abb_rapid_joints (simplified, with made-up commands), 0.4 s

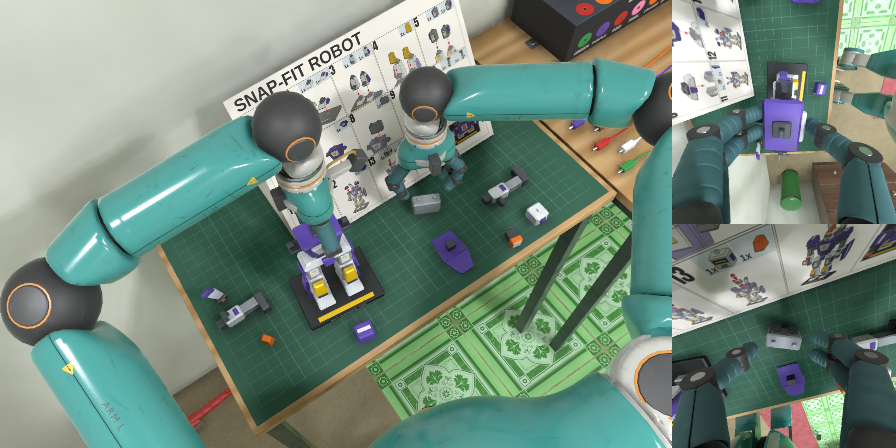R joints 121 65 -83 101 -79 86 -25, 526 -162 67, 0 -2 -100, -5 -100 2, 58, tips 0 -38 146, 12 37 147, -12 37 147. L joints 137 52 -73 102 -66 98 -92, 443 37 205, 1 0 -100, -100 -10 -1, 44, tips 0 32 145, 12 -30 147, -12 -30 147. Torso joints 352. Base. Camera 64 62 898, 48 -6 -88, -34 -93 -12
T_ROB_R: MoveAbsJ [121.5,65.4,-83.0,101.2,-79.4,86.3,-25.0], v10, fine, tool0;
T_ROB_R: g_MoveTo 57.7;
T_ROB_R: Set_thumb [0.0,-38.0,145.6];
T_ROB_R: Set_index [11.5,36.6,146.8];
T_ROB_R: Set_middle [-11.5,37.0,146.5];
T_ROB_L: MoveAbsJ [136.6,51.9,-72.6,101.7,-66.2,98.2,-91.7], v10, fine, tool0;
T_ROB_L: g_MoveTo 44.4;
T_ROB_L: Set_thumb [0.0,31.6,145.3];
T_ROB_L: Set_index [11.5,-29.9,146.7];
T_ROB_L: Set_middle [-11.5,-30.0,146.8];
Set_torso [352.2];
Set_base [0.0,0.0,0.0];

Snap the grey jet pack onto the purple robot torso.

T_ROB_R: g_MoveTo 58.2;
T_ROB_R: Set_thumb [0.0,-38.3,145.7];
T_ROB_R: Set_index [11.5,37.5,146.6];
T_ROB_R: Set_middle [-11.5,36.9,146.6];
T_ROB_L: MoveAbsJ [137.4,51.8,-72.1,100.6,-65.5,99.3,-92.1], v30, fine, tool0;
T_ROB_L: g_MoveTo 50.4;
T_ROB_L: Set_thumb [0.0,34.7,145.3];
T_ROB_L: Set_index [11.5,-32.8,146.7];
T_ROB_L: Set_middle [-11.5,-33.0,146.8];
